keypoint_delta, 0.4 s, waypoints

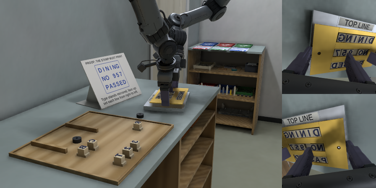R 136 329 1264, -8 94 -34, 23 35 91, 76. L 98 328 1106, 8 94 34, 23 -35 91, 77. Base. Camera 382, 0 28 96, 100 1 0

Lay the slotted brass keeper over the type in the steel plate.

R499501496501497499498498490 L501501504501498500503499510 B500500500
